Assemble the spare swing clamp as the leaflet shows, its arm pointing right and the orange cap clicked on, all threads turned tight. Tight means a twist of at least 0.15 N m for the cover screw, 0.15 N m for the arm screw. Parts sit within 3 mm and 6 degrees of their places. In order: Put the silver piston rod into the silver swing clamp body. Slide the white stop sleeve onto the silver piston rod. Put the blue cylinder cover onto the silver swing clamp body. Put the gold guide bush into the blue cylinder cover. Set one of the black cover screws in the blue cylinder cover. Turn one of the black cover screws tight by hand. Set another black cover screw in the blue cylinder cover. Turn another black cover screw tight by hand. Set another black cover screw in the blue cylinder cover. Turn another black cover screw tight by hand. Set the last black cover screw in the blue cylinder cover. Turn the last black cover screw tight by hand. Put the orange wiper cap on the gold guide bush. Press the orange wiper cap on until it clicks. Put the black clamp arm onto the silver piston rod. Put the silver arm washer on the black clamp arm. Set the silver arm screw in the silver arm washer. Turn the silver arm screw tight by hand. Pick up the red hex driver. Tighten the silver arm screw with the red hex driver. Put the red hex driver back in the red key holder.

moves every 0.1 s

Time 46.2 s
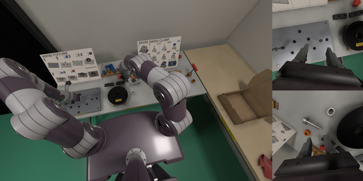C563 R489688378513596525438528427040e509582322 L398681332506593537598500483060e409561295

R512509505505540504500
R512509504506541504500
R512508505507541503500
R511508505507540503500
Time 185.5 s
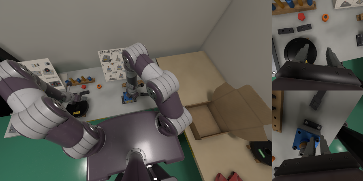C563 R496702338499600501576502435020e503576329 L398684332507593537598500483060e408564296

R501500499501441500500
R502500499501447500500
R501499499501455500500
R501499499501474500500
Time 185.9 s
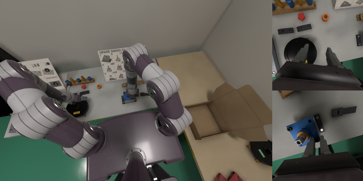C563 R496702338498600501600502499020e503576328 L398684332507593537598500483060e408564296

R501499499500491500500
R501499500500499500500
hold
hold
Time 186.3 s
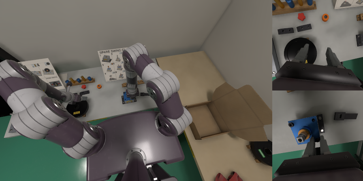C563 R496702338498600501599501515020e503576329 L398684332507593537598500483060e408564296

R501500499500518500480
R501500499500537501500
R502500499499551501500
R502500499499557501500
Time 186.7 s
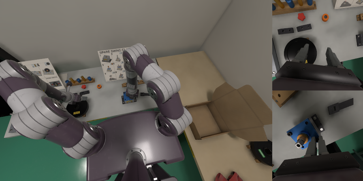C563 R496702339498600502596502471012e503576328 L398684332507593537598500483060e408564296

R501500499499560500500
R501500499499561500500
R501500499499561501500
R501500499499561501500
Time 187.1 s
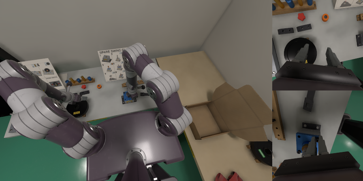C563 R496702339498600501538502407012e503576329 L398684332507593537598500483060e408564296

R502500499499561501500
R502500499499558500500
R501500499499544500500
R501500498499529500500
